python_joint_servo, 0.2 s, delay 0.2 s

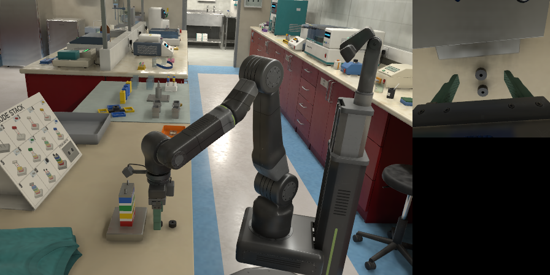R joints -52 25 87 0 68 36, 388 317 37, 0 0 -100, 27 -96 0, 84. Torso joints 252. Base. Camera 65 1204 664, 20 -91 -37, -97 -23 4
arm.servo_j([-0.912, 0.436, 1.523, -0.002, 1.180, 0.635])
arm.gripper.move(0.084)
torso.move(0.252)
base.move(0.000, 0.000, 0.000)

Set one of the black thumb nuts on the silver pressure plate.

arm.servo_j([-0.912, 0.461, 1.553, -0.002, 1.127, 0.636])
arm.gripper.move(0.038)
